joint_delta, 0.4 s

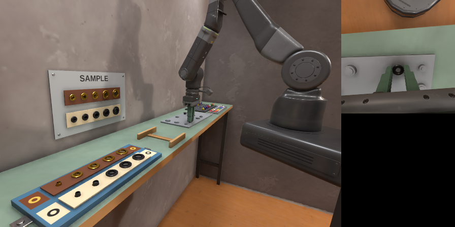R joints -23 50 101 0 29 -9, 479 109 28, 0 0 -100, -53 85 0, 23. Torso joints 494. Base. Camera -217 654 244, 83 -51 -22, -51 -86 5

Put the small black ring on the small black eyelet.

R500484501500515500477 B500500500
